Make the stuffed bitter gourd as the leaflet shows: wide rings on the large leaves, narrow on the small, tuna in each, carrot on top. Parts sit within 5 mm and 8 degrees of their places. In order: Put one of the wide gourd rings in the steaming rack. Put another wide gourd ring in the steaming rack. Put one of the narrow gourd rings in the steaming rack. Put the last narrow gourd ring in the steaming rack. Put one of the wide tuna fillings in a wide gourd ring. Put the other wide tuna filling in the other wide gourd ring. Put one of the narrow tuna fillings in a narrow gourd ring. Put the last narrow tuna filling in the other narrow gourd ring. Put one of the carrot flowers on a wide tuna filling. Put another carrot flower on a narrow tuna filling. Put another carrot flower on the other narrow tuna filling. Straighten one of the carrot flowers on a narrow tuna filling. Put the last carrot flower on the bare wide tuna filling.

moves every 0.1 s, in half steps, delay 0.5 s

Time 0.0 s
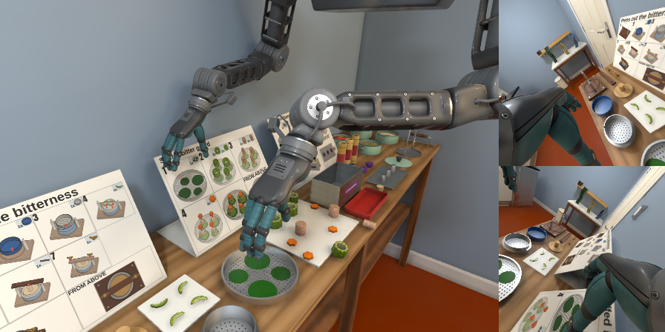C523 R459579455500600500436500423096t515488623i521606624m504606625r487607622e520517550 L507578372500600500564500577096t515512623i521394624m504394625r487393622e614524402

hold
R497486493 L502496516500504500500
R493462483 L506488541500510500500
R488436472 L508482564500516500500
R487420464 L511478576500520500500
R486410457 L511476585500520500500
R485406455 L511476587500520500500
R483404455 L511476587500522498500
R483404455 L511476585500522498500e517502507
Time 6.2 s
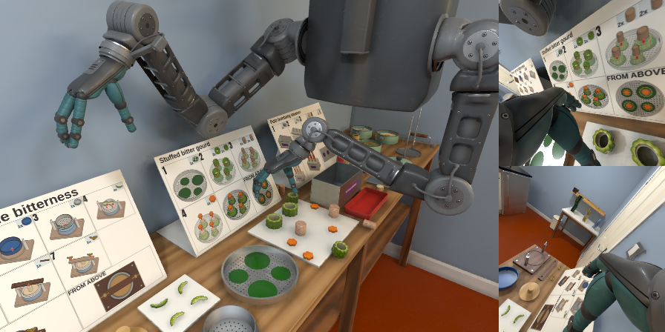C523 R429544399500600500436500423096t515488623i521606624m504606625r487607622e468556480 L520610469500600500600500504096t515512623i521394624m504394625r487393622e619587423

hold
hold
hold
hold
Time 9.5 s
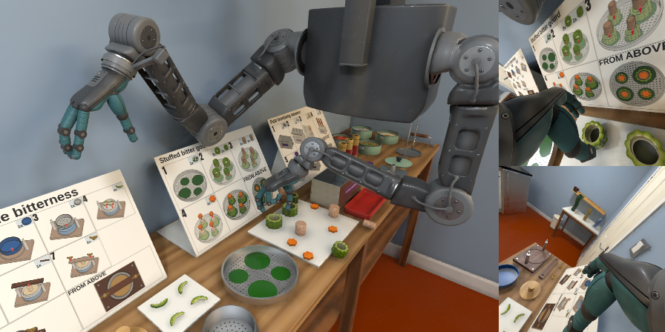C523 R429548399500600500436500423096t515488623i521606624m504606625r487607622e467561479 L520625469500600500600500504063t515492625i523413625m507414625r490460566e621593423

hold
hold
hold
Lt500495500i500505500m500505500
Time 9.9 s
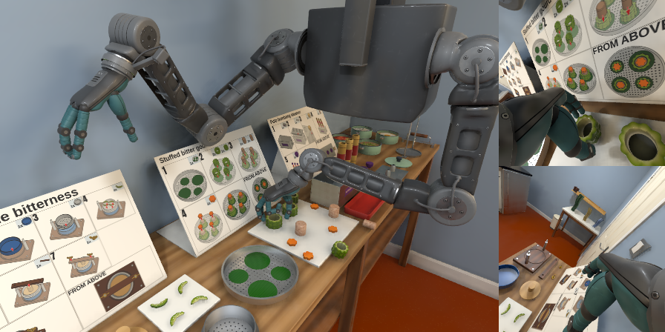C523 R429548399500600500436500423096t515488623i521606624m504606625r487607622e467561479 L520633469500600500600500504060t515490625i523415625m507415625r490460566e623593422

hold
Li500505500m500505500
Lt500496500i500505500m500505500
Lt500496500i500505500m500505500
Lt500501500i500505500m500505500
Lt500496500i500501500m500501500
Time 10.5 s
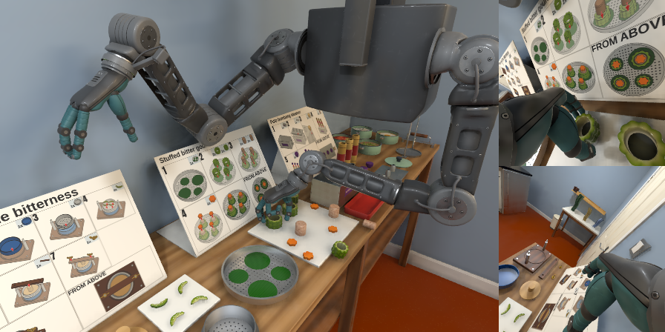C523 R429548399500600500436500423096t515488623i521606624m504606625r487607622e467561479 L520634469500600500600500504057t515489625i523417625m507417625r490460566e623593422

Lt501490499i500502500m500502499r500500498
Lt501484498i500503499m500504498r500500497
Lt501486498i499505499
Lt501486498i499508499m499508498r500500497
Lr500500497
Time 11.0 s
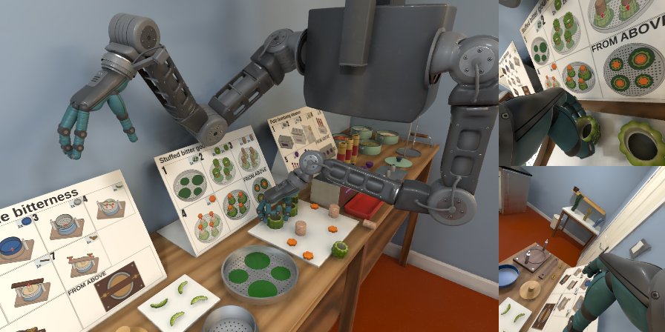C523 R429548399500600500436500423096t515488623i521606624m504606625r487607622e467561479 L520634469500600500600500504050t515488625i524423625m507423626r490460566e623593422

hold
Lt500487498m500507499r500500497
hold
L498496498
L496478487r500499498
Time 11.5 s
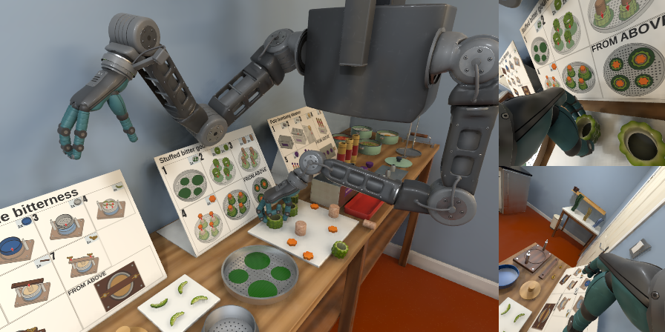C523 R429548399500600500436500423096t515488623i521606624m504606625r487607622e467561479 L520634469500600500600500504047t515484624i523422625m506422625r490460563e623593422

L493466469
L489470440
L484482417r500499499e496492449
L482490404e497490441
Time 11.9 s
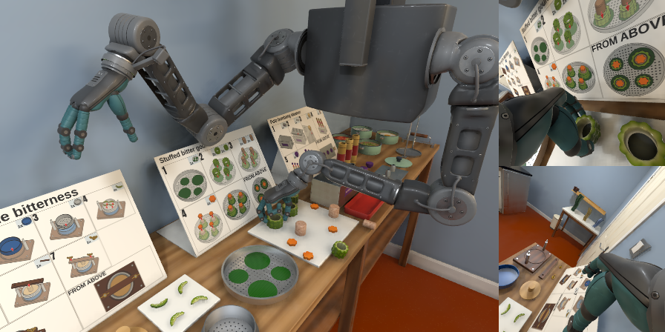C523 R429548399500600500436500423096t515488623i521606624m504606625r487607622e467561479 L520634469500600500600500504047t515485624i523423625m506423625r490460559e623593422

L483496402e499488443
L482498404r500499499
L483500402
L481500402500498498500
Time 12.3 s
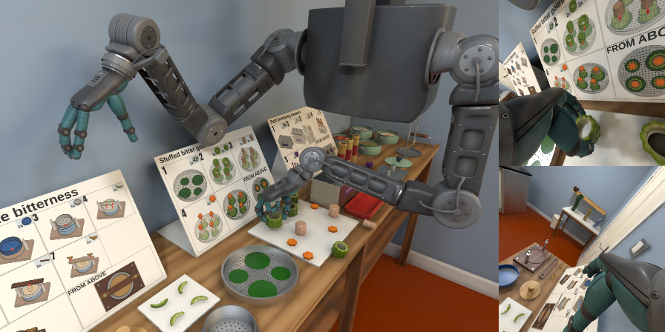C523 R429548399500600500436500423096t515488623i521606624m504606625r487607622e467561479 L518628459500600500600500504047t515485624i523423625m506423625r490459557e622592419

L481500402
L481500402
L485502403
L485502411
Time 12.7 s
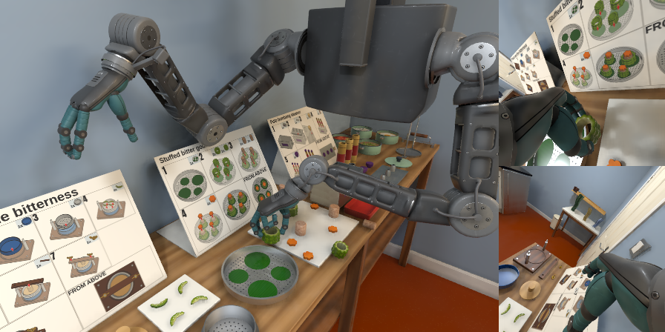C523 R429548399500600500436500423096t515488623i521606624m504606625r487607622e467561479 L514627438500600500600500504047t515485624i523423625m506423625r490457556e622590406

L486504421
L487506439498498502500
L492508458
L497506481
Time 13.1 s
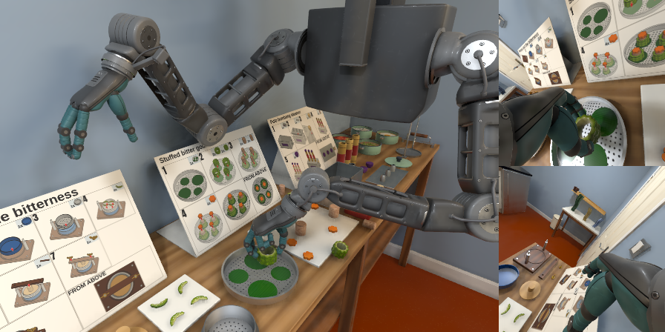C523 R429548399500600500436500423096t515488623i521606624m504606625r487607622e467561479 L510627417501600500600499504047t515485624i523423625m506423625r490457556e622586396

hold
hold
hold
hold
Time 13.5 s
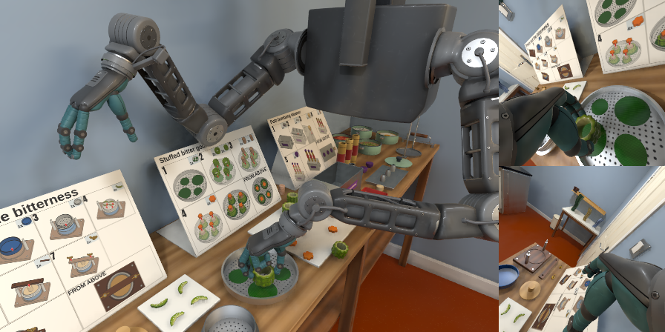C523 R429548399500600500436500423096t515488623i521606624m504606625r487607622e467561479 L507628401500600499600500505047t515485624i523423625m506423625r490457556e621583389

L500514502502498500500
L500528502
L500532502502498500500
L500524502
L500514500
hold
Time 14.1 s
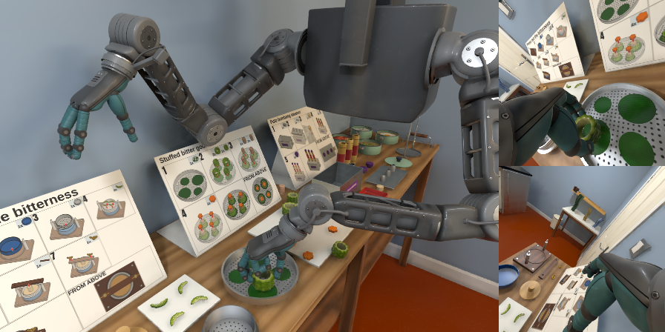C523 R429548399500600500436500423096t515488623i521606624m504606625r487607622e467561479 L507629400500600499600500505047t515485624i523423625m506423625r490457556e621582388

hold
Lt501490499i500505499m500505499
L500502500t500497500i500502500m500502500
L500500500t500501500i500499500m500499500
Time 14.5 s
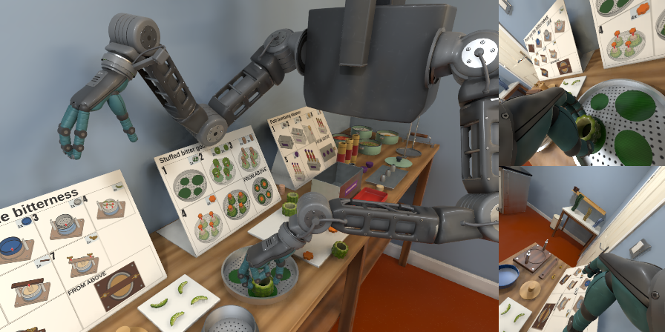C523 R429548399500600500436500423096t515488623i521606624m504606625r487607622e467561479 L507634400500600501600500507047t515485624i523423625m506423625r490457556e621583390

L500496500t500503500i500497500m500497500
L500480500t500504500i500495500m500495500e500494488
L501460504t500510500i500489500m500488500r500502504
L510454528t500508500i500491500m500491500r500503506
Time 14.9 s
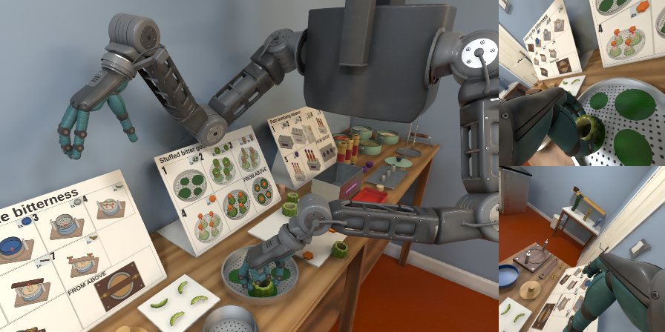C523 R429548399500600500436500423096t515488623i521606624m504606625r487607622e467561479 L507635400500600501600500507047t515485624i524423625m506423625r490457556e621583390

L518458557t500505500i500495500r500503507
L526474583r500501506
L530486594500502500500r500500504
L531496600
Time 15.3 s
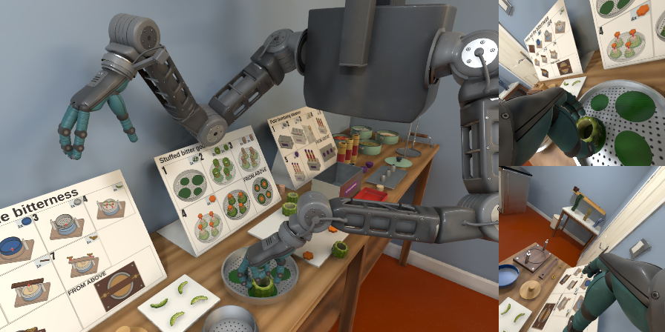C523 R429549399500600500436500423096t515488623i521606624m504606625r487607622e467561479 L507632401500600501600500507055t515489624i524418625m506419626r490457556e621583389

L531500600
L531500600r500500501
L534500598
L531500600500502500500
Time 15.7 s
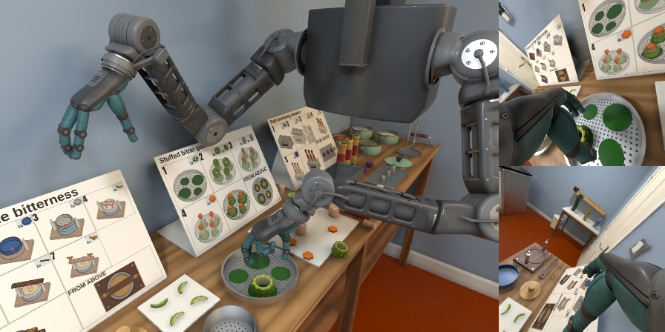C523 R429548399500600500436500423096t515488623i521606624m504606625r487607622e467561479 L511625414500600501600500507069t515495624i524411625m506411626r490460564e623584392

L531502600e507512548
L531500600e505510547
L534500598498502500500
L533502600
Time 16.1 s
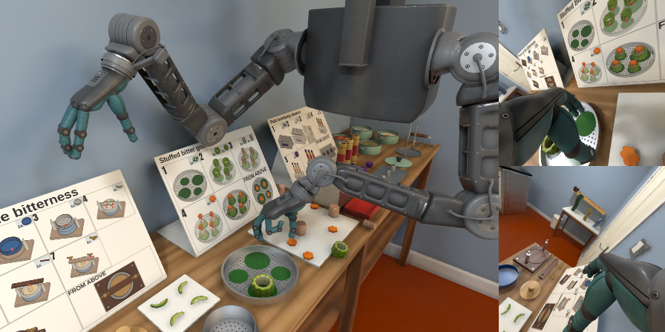C523 R429548399500600500436500423096t515488623i521606624m504606625r487607622e467561479 L518624436500600501600500506069t515495624i524411625m506411626r490460566e626588402

L532502598
L528502593
L527504585
L522508566500502500500e501500533
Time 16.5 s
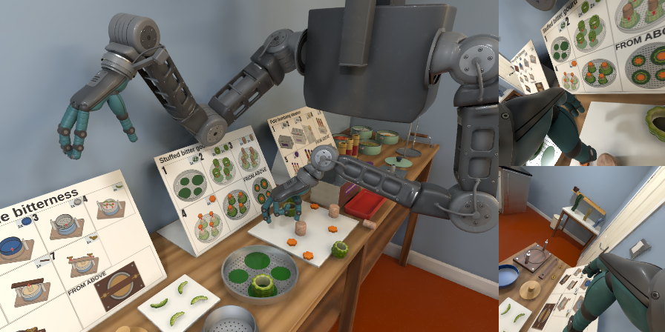C523 R429548399500600500436500423096t515488623i521606624m504606625r487607622e467561479 L525624457499600500600501505069t515495624i524411625m506411626r490460566e628591413

L515510547e497500518
L507506523
L503502509
hold
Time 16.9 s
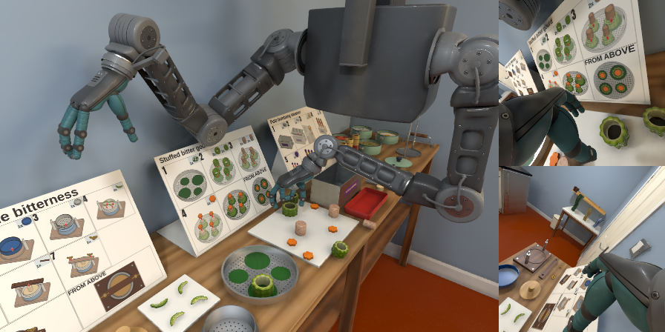C523 R429548399500600500436500423096t515488623i521606624m504606625r487607622e467561479 L532625478500600500600500505069t515495624i524411625m506411626r490460566e630593426

hold
hold
L500516500502500498500t500498500i500501500m500501500
L502534500t501493500i500503500m500503499r500500499
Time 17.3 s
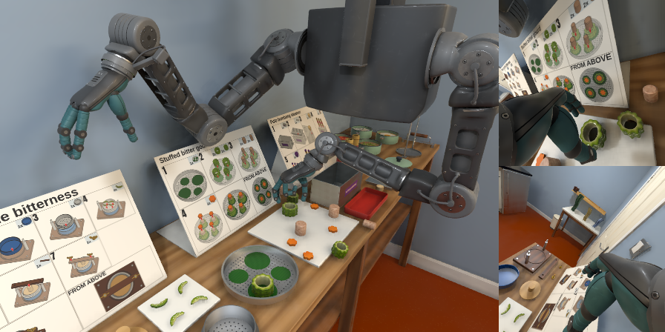C523 R429548399500600500436500423096t515488623i521606624m504606625r487607622e467561479 L534626486500600499600500504069t515495624i524411625m506411626r490460566e630593431

L502536500t500498500i500501500m500501500r500499500
L500530500t500494500i500504500m500504500r500500499
L500518500t500498500i500502500m500502500r500500501
Lt500493500i500504500m500504500r500500499
Lt500502500i500499500m501500500r500500501
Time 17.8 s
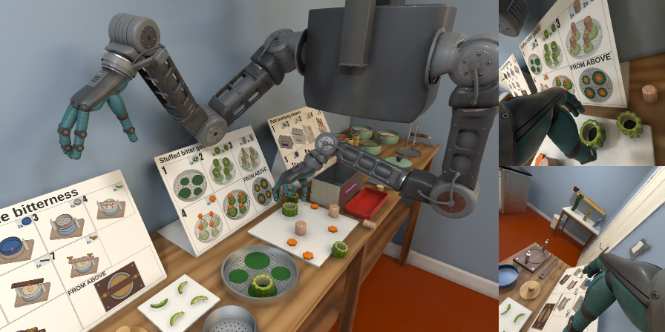C523 R429548399500600500436500423096t515488623i521606624m504606625r487607622e467561479 L534627487500600500600500504069t515495624i524412625m506411626r490460566e630593431

Li500499500m500499500
Lt500496500i500505500m500505500
Lt500496500i500505500m500505500
Li500505500m500505500
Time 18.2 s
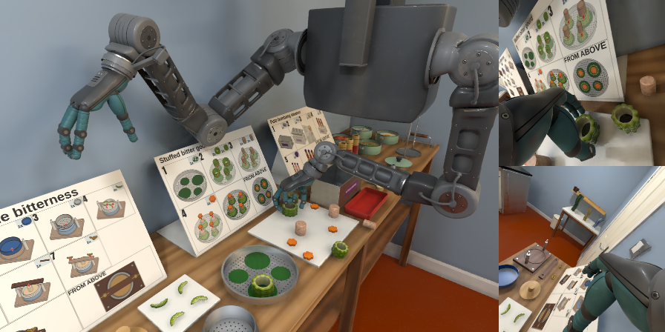C523 R429548399500600500436500423096t515488623i521606624m504606625r487607622e467561479 L535634487500600500600500504059t515489624i524415625m506415625r490460566e631593431

Lt500496500i500505500m500505500
Lt500501500i500505500m500501500
Li500501500
Lt500495499i500501499m500502499r500500499
Lt501488499i500503500m500505499r500500497
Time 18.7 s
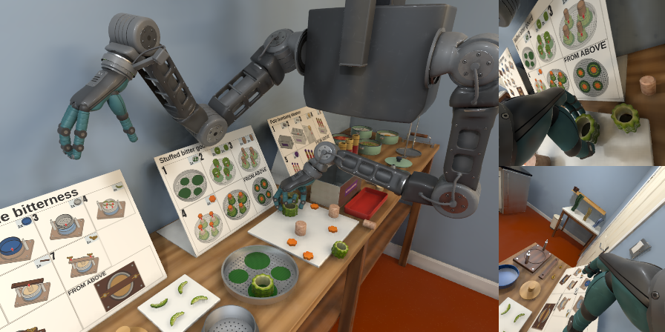C523 R429548399500600500436500423096t515488623i521606624m504606625r487607622e467561479 L535634487500600500600500504052t515486625i524419625m506419625r490460566e631593431

Lt501485498i499505499m500506499
Lt501487499r500500497
Lt500487498i499508499m500508498r500500497
hold
Lr500500497
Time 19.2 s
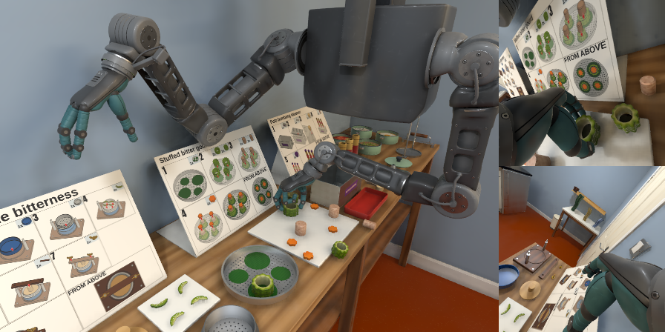C523 R429548399500600500436500423096t515488623i521606624m504606625r487607622e467561479 L535634487500600500600500504050t515486624i524422625m506421625r490460566e631593431

L498496498m500507499r500500497
L494478489
L486460476i499506499r500499497
L472460447
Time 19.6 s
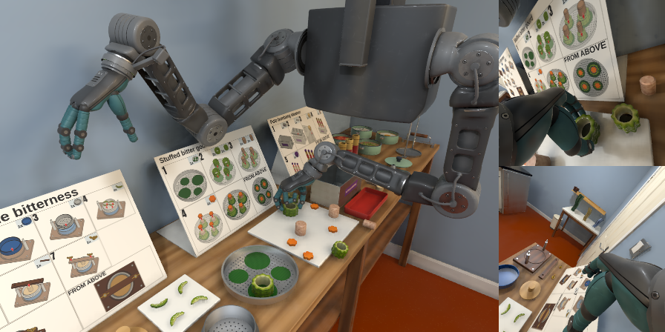C523 R429548399500600500436500423096t515488623i521606624m504606625r487607622e467561479 L535634487500600500600500504047t515484624i524422625m506422625r490460562e631593431

L460472419e478500456
L452486404t501487498r500499499e474498445
L448494401e474498445
L448500403e474496447
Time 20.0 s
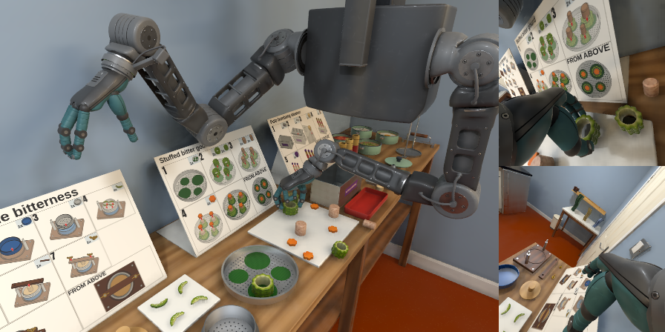C523 R429548399500600500436500423096t515488623i521606624m504606625r487607622e467561479 L534631485500600501600500504047t515484624i524423625m507422625r490460559e631593430

L448500401r500499499
L449500399
L448500401
L452504406
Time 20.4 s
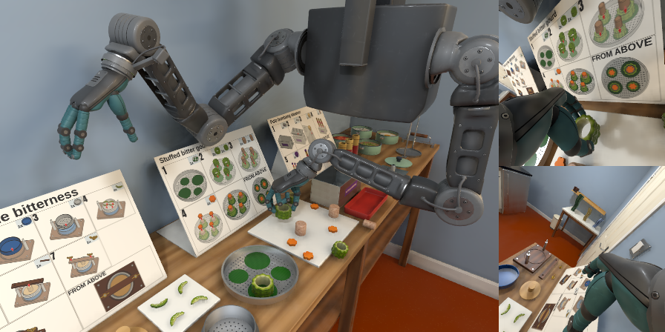C523 R429548399500600500436500423096t515488623i521606624m504606625r487607622e467561480 L525625468500600500600500504047t515484624i523423625m507422625r490458557e627593422

L456506414
L468514432
L479520454
L489514478
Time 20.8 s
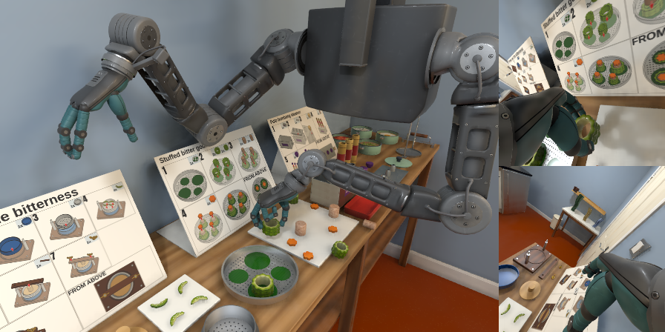C523 R429548399500600500436500423096t515488623i521606624m504606625r487607622e467561479 L514625446500600500600500504047t515484624i523423625m507422625r490457556e621591411

hold
hold
hold
hold
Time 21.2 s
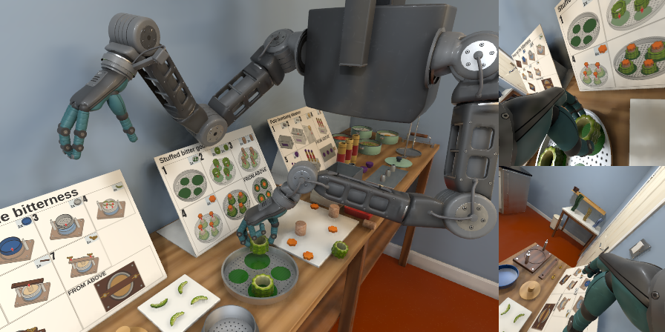C523 R429548399500600500436500423096t515488623i521606624m504606625r487607622e467561479 L505628429501600500600499504047t515484624i523423625m507422625r490457555e616589403

L500514502498500500500
L502528502
L502530502498500500500
L502522500
L500512500
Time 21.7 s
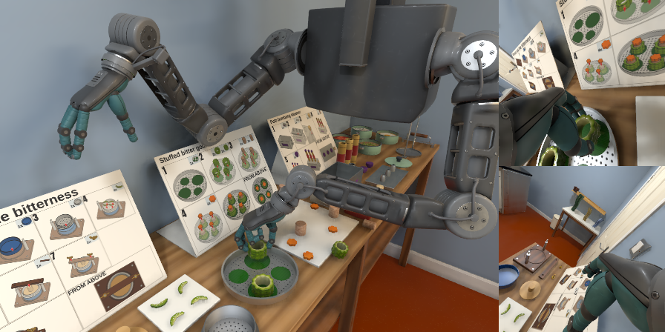C523 R429548399500600500436500423096t515488623i521606624m504606625r487607622e467561479 L504629428500600500600500504047t515484624i523423625m507422625r490457555e615588402

hold
hold
hold
L500500500t500493499i500503500m500504499
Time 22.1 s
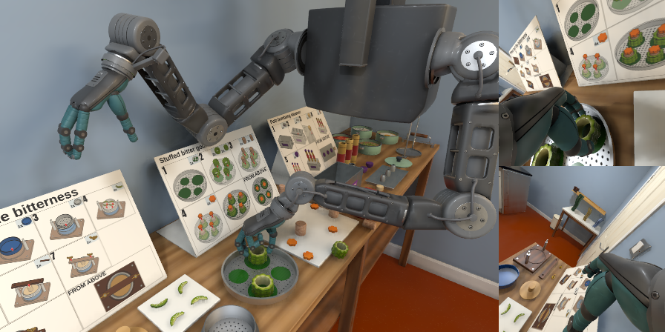C523 R429548399500600500436500423096t515488623i521606624m504606625r487607622e467561479 L505634428501600499600499504047t515484624i523423625m507422625r490457555e616589403

L500502500t500499500i500501500m500501500
Lt500502500i500498500m500498500
L500496500t500504500i500496500m500495500
L500478500t500508500i500490500m500491500r500501503
L501460504500502500500t500508500m500492500r500502506e494494487
L510460526500512500500t500505500i500495500m500495500r500503507
L523470550500522498500m500499500r500502506
L529484565500530498500r500500505
